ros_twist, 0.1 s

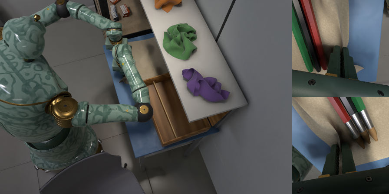R 498 -176 13, -1 0 -100, 69 -72 -1, 8. L 557 -53 13, 0 0 -100, -69 72 0, 3. Base. Camera 156 -701 1144, 27 29 -92, 73 -68 0

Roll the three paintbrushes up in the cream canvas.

right_twist: {linear: {x: 0.000, y: 0.000, z: 0.000}, angular: {x: 0.00, y: 0.00, z: 0.00}}
right_gripper: {position: 0.002}
left_twist: {linear: {x: 0.000, y: 0.000, z: 0.000}, angular: {x: 0.00, y: 0.00, z: 0.00}}
left_gripper: {position: 0.000}
cmd_vel: {linear: {x: 0.000, y: 0.000}, angular: {z: 0.00}}
